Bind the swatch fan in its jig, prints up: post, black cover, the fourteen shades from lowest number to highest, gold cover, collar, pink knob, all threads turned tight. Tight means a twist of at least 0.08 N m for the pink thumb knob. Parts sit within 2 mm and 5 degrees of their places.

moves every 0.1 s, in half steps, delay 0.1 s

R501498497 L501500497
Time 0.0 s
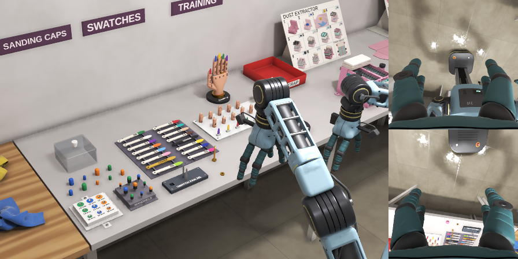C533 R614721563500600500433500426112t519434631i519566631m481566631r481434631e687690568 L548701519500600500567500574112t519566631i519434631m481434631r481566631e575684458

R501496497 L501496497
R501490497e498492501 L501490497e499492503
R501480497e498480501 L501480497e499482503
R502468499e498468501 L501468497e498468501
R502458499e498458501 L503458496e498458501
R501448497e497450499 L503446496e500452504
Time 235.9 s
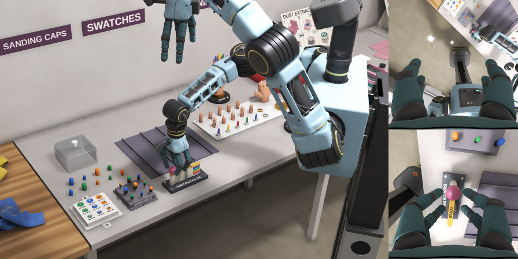C533 R491769608500600500433500574035t519474631i519526631m481524631r481476631e549688651 L493634555500600500525500597112t519566631i519434631m481434631r481566631e546617514

R500500509500450500500m500501500
R494500510500424500500
R491500509500406500500
R488500507500396500500
R487500505500394500500
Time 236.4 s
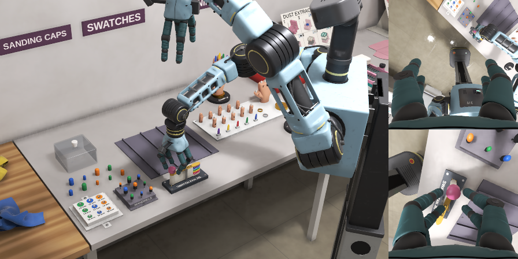C533 R490770610500600500411500546034t519475631i519525631m481525631r481475631e549688651 L493634555500600500525500597112t519566631i519434631m481434631r481566631e546617514

R488500502500402500500
R488498499500414500500
R493498499500442500500
hold
hold
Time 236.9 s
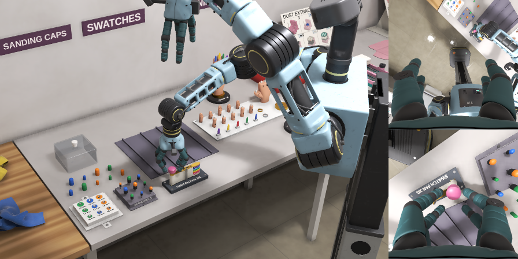C533 R487770610500600500401500483034t519475631i519525631m481525631r481475631e548689649 L493634555500600500525500597112t519566631i519434631m481434631r481566631e546617514

hold
hold
hold
Rt500505500i500495500m500495500r500505500
hold
Rt500505500i500495500m500495500r500505500
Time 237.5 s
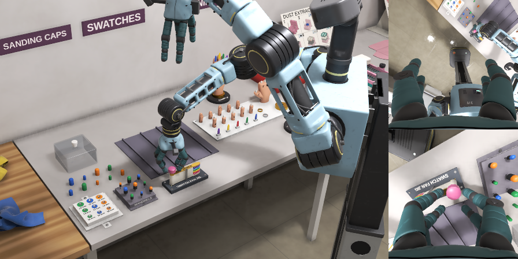C533 R487770610500600500402500479030t519477631i519523631m481523631r481477631e548689649 L493634555500600500525500597112t519566631i519434631m481434631r481566631e546617514

Rt500505500i500495500m500495500r500505500
Rt500505500i500495500m500495500r500505500
Rt500506498i500491497m500492497r500508497
Rt500515493i500476489m500479490r500522490
Rt500521489i500467481m500471483r500529483
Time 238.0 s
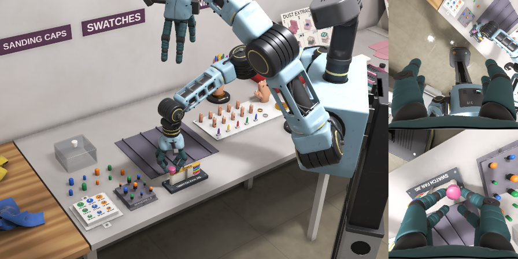C533 R487770610500600500402500479020t519482631i519519631m481514630r481486630e548689649 L493634555500600500525500597112t519566631i519434631m481434631r481566631e546617514

R504498500498516501500t500518492i500471485m500480489r500520489
R511498499498548501500i500472487m500486493r500514493
R517498498500584500500t500517493
R521498498500614500500i500473488m500487494r500513494
R522498495500634500500t500516494i500474488m500488494r500512494
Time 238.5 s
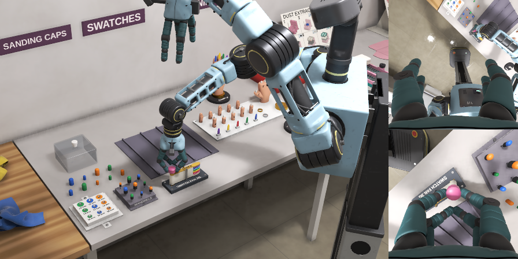C533 R488770610500600500400500508018t519484630i519518631m481506626r481495626e548689650 L493634555500600500525500597112t519566631i519434631m481434631r481566631e546617514

R522498491500644500500t500515495i500475489m500489495r500511495
R521500484500646500500t500514495i500476490m500490495r500510495e501494502
R517500482500648500500t500513495i500477490m500491495r500509495
R514500479500648500500t500512495i500479491m500493496r500507496
R509500479500648500500t500511496i500480492m500494497r500506497
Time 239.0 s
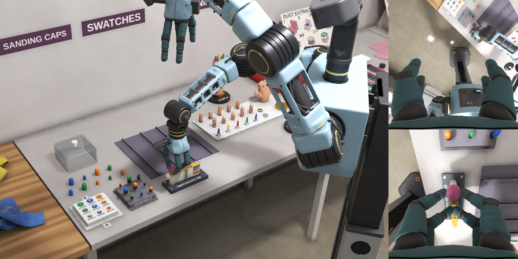C533 R492770608500600500453500588018t518483630i519518631m481506627r481494627e549688651 L493634555500600500525500597112t519566631i519434631m481434631r481566631e546617514

R504500478500648500500i500481493m500494498
R499498478500648500500r500505498
R495498478500648500500m500495498
R490498481500648500500t500510497i500482493
R487498484500648500500r500505498
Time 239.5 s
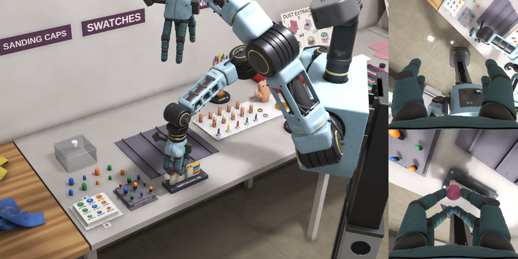C533 R491770603500600500552500585019t518483630i519518631m481506627r481494627e548689649 L493634555500600500525500597112t519566631i519434631m481434631r481566631e546617514

R484498488500648500500m500496498r500504498
R482498492500648500500t500510497i500483494
R481498494500648500500i500484494m500497498r500503498
R479498500500648500500t500509497m500497499
R482500505501648502500i500485494m500498499r500503499
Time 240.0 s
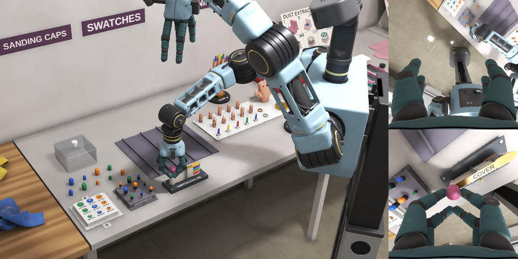C533 R487770601501600500600499498019t518483631i519518631m481506627r481494627e546691644 L493634555500600500525500597112t519566631i519434631m481434631r481566631e546617514

R482498509501648502500r500502499
R484498513500648500500
R489498517500648500500i500485495
R492498520500648500500
R496498522500648500500e499496503
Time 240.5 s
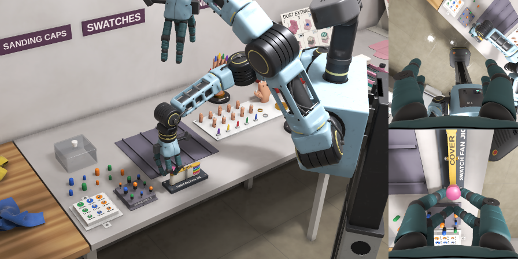C533 R484770604500600500548500412019t518483631i519518631m481507627r481493627e546692642 L493634555500600500525500597112t519566631i519434631m481434631r481566631e546617513

R501498522500646500500
R504498520500640500500
R508498519500626500500
R508498514500598500500
R506498508500558500500
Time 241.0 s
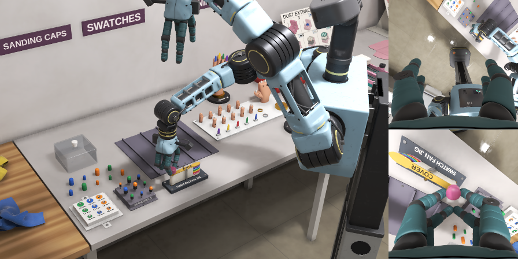C533 R484770607500600500462500408019t518483631i519518631m481507627r481493627e547691645 L493634555500600500525500597112t519566631i519434631m481434631r481566631e546616513

R505498504
hold
hold
hold
Rt500506498i500489496m500499499r500502499
Rt500502500i500496499m500499500r500501500
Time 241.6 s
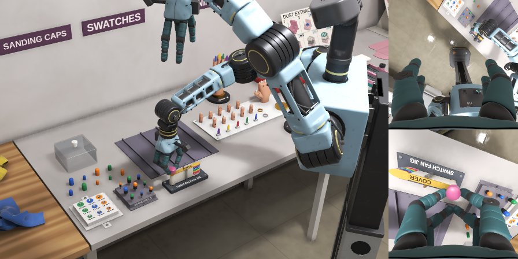C533 R484770609500600500440500420020t518483631i519518631m481507627r481493627e547691646 L493634555500600500525500597112t519566631i519434631m481434631r481566631e546616513

Rt500499500i500501500m500501500r500499500
Rt500497500i500503500m500503500r500497500
Rt500495499i500505499m500505500r500495500
Rt500492500i500507500m500513502r500487502
Rt500495500i500504500m500513503r500487503
Rt500498500m500511503r500489503
R502498499500496500500m500507502r500493502
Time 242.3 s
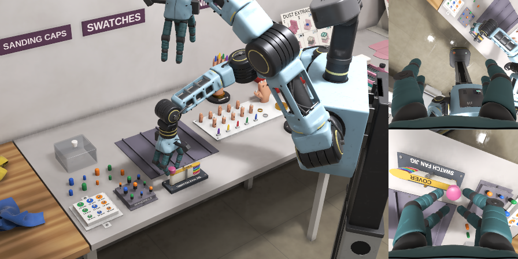C533 R484770609500600500440500420034t518475631i519525631m481517629r481483629e547691646 L493634555500600500525500597112t519566631i519434631m481434631r481566631e546616513

R500498496500468500500
R497498490500434500500m500503500r500497500
R498500483500398500500m500502500r500498500
R499500480500372500500
R501498477500358500500
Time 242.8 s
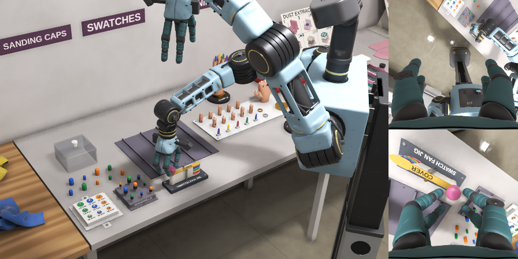C533 R483770607500600500466500406034t518475631i519525631m481524631r481475631e547691644 L493634555500600500525500597112t519566631i519434631m481434631r481566631e546616513

R507498478501352502500
R511498478501352502500
R515498481500350500500
R518498483500350500500
R520498487500350500500
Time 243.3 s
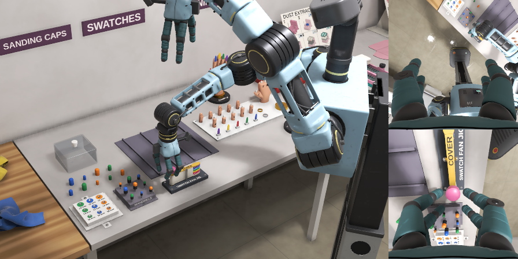C533 R484770603500600500562500422034t518475631i519525631m481525631r481475631e546691642 L493634555500600500525500597112t519566631i519434631m481434631r481566631e546616513

R523498492498350501500
R525498496500350500500
R526498502500350500500
R526500507500350500500
R524500512500350500500
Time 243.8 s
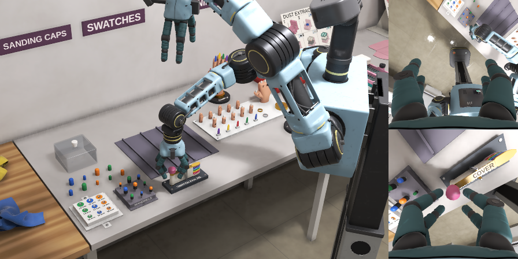C533 R488770601500600500599500516034t518475631i519525631m481525631r481475631e547690645 L493634555500600500525500597112t519566631i519434631m481434631r481566631e546616513

R520500516500350500500
R517498518500350500500
R511498521500350500500
R507498521500350500500
R503498523500350500500
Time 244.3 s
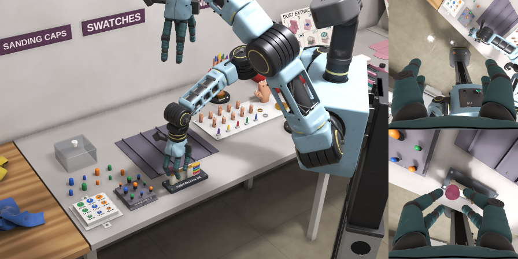C533 R492770604500600500534500594034t518475631i519525631m481525631r481475631e548689650 L493634555500600500525500597112t519566631i519434631m481434631r481566631e546616513

R498498522500350500500
R495498521500350500500
R490500519500350500500
R486500516500352500500
R483500511500364500500
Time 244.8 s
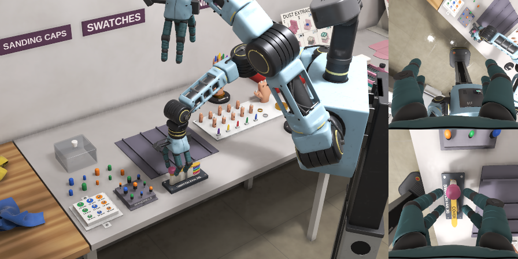C533 R491770608500600500444500583034t518475631i519525631m481525631r481475631e549689652 L493634555500600500525500597112t519566631i519434631m481434631r481566631e546616513

R485498506500384500500
R490498503500422500500
R496498502500458500500
hold
hold
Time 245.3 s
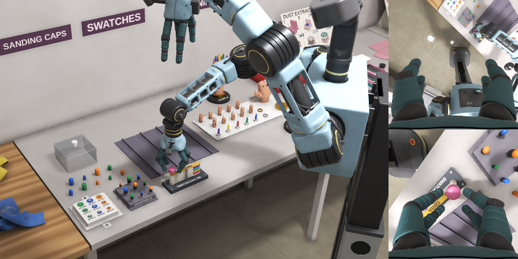C533 R488770610500600500401500514034t518475631i519525631m481525631r481475631e549689650 L493634555500600500525500597112t519566631i519434631m481434631r481566631e546616513

hold
hold
Rt500510500i500495500m500496500r500505500
hold
Rt500504500i500495500m500496500
Ri500495500m500496500r500505500
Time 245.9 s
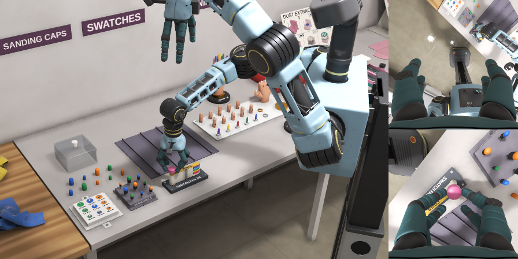C533 R488770610500600500401500512024t518482631i519522631m481522631r481479631e549689650 L493634555500600500525500597112t519566631i519434631m481434631r481566631e546616513

Ri500499500m500496500
Ri500501500m500496500r500504500
Rt500505498i500492497m500494498r500506498
Rt500513495i500478492m500483493r500518493
Ri500478492m500483493r500517493
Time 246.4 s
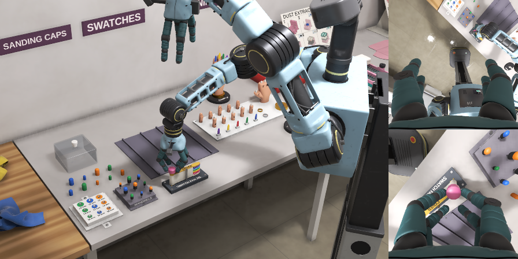C533 R488770610500600500401500512022t518481630i519520631m481515630r481485630e549689650 L493634555500600500525500597112t519566631i519434631m481434631r481566631e546616513

Ri500481493m500489495r500511495
R505498497500516500500i500483494m500496499r500504498
R510498497500548500500t500511497i500484494m500497499r500503499
R515498494500584500500t500510497i500485495m500498499r500502499e499494503
R519498492500616500500t500509497i500486495m500498499
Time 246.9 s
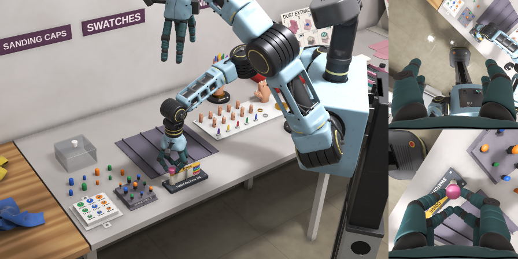C533 R489770610500600500403500526020t518482630i519518631m481507627r481494627e549689651 L493634555500600500525500597112t519566631i519434631m481434631r481566631e546616513

R520500487500636500500t500511496i500483493m500496498r500504498
R518500483500646500500t500512496i500481492m500494497r500506497
R515500481500648500500t501513495i500479491m500492496r500508496
R511500478500650500500t501515494i500477490m500490495r500510495
R506500477500650500500t500516494i500475489m500489495r500511494
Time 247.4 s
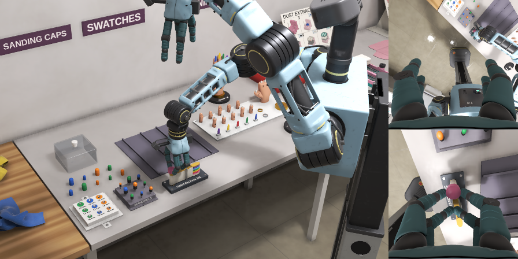C533 R492770608500600500456500590020t518482630i519518631m481507627r481494627e549688651 L493634555500600500525500597112t519566631i519434631m481434631r481566631e546617514

R501500477500650500500t500517494i500474488m500488494r500512494
R495498478500650500500t500516494
R491498480500650500500i500475488m500489494r500511494
R486498482500650500500t500515494i500476489m500490495r500510494
R485500485500650500500
